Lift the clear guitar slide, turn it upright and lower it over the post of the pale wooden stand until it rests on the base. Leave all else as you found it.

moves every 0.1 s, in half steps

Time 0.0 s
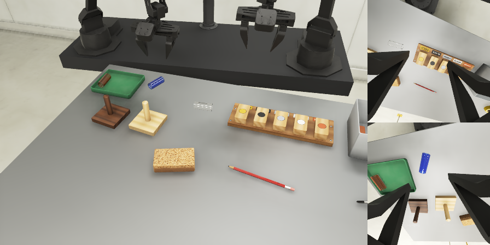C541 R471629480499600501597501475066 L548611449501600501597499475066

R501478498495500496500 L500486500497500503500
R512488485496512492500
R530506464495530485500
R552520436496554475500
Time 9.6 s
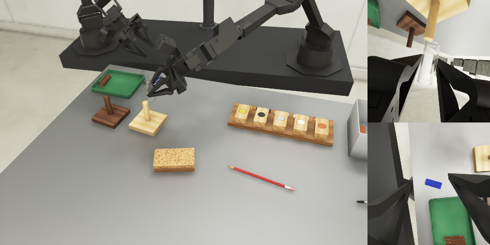C541 R463624483561578484472502404066 L463632432417554487512495401024

L465480509503500510500
L470478507501500509500
L476478502501500509500
L485482501
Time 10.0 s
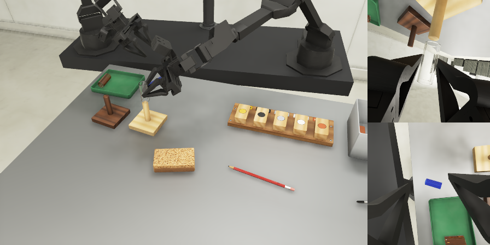C541 R463624483561578484472502404066 L460632433416553488512497401024

L491486501498500506500
hold
L496482501
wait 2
L496482501
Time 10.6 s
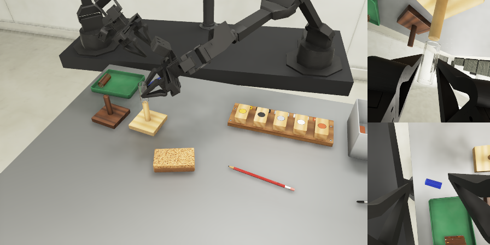C541 R463624483561578484472502404066 L459633433415552488512497401024

L494484500497500501500
L494490500
L495496502497500501500
L495498502
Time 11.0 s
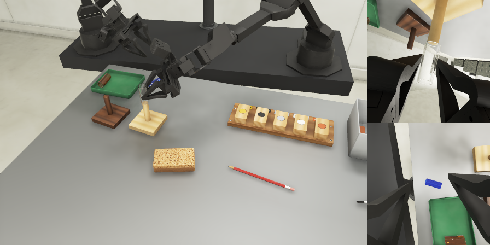C541 R463624483561578484472502404066 L459635433416553488512496401024

L495498502
L497506501
L497508501
L497504501
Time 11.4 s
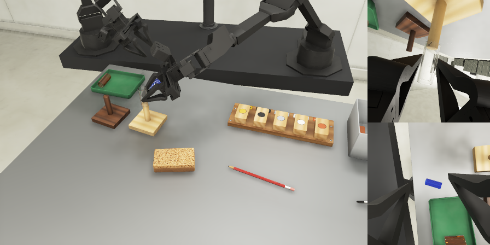C541 R463624483561578484472502404066 L459637433416553488511496401024

hold
hold
hold
L497506501
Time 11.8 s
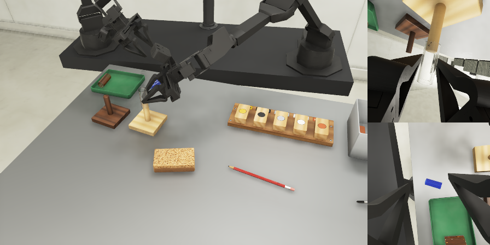C541 R463624483561578484472502404066 L459638433416553488511496401024

L499524504
L499544504499500502500
L499554504
L497552503
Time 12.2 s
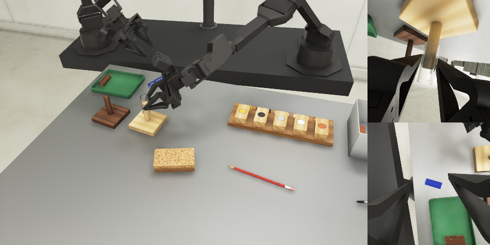C541 R463624483561578484472502404066 L459646433416553488511495401024

L497544503
L497530501
L497516501
L497504501
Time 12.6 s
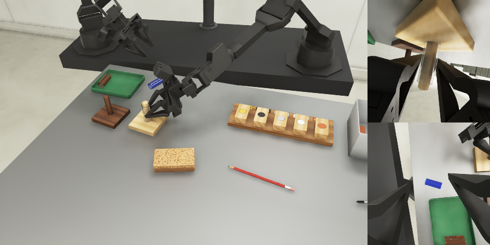C541 R463624483561578484472502404066 L459652433416553488511496401024

hold
hold
L497496501499500502522
hold
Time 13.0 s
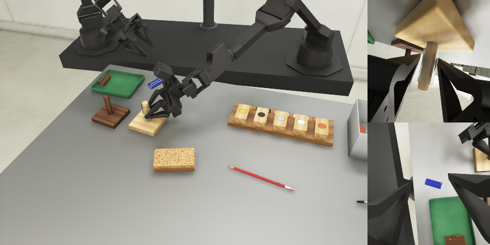C541 R463624483561578484472502404066 L459652433416552488511496401043

hold
hold
L504468499499500504509
L513430498495500507500
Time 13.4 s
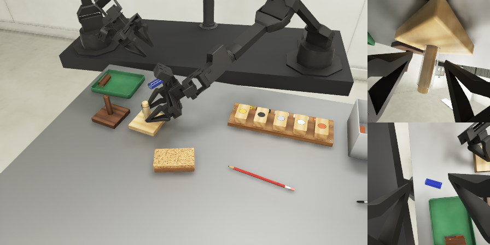C541 R463624483561578484472502404066 L459654434416553489511496401055

L532396499494500511500
L551358501493500513500
L566328504
L578320508
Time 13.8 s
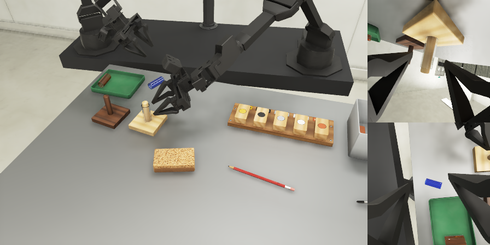C541 R463624483561578484472502404066 L467645435416553489511496401055

L581324511
L574330511495500509500
L559354508
L539388505
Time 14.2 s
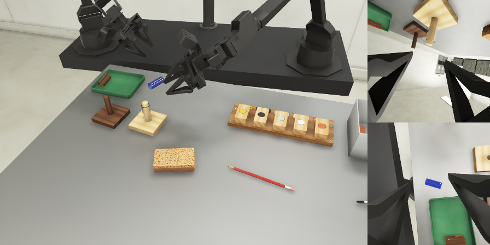C541 R463624483561578484472502404066 L477629436415552489511497401055

hold
hold
L506442502
hold
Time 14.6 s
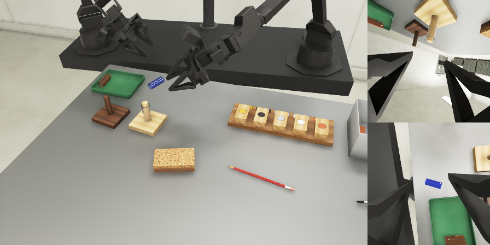C541 R463624483561578484472502404066 L479627436416552489511496401055

hold
hold
hold
L504440501
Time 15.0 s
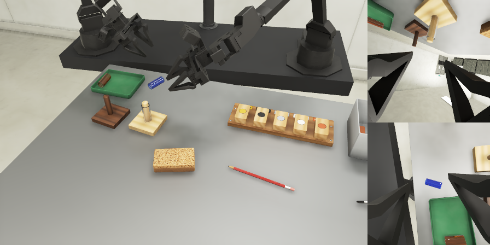C541 R463624483561578484472502404066 L479627436416552489511496401055

hold
hold
hold
hold
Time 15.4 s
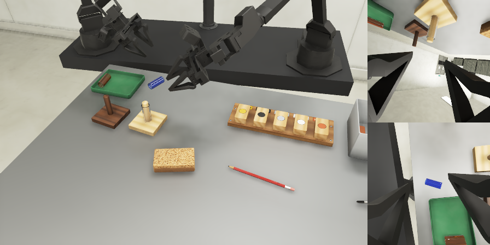C541 R463624483561578484472502404066 L479627436416552489511496401055

done
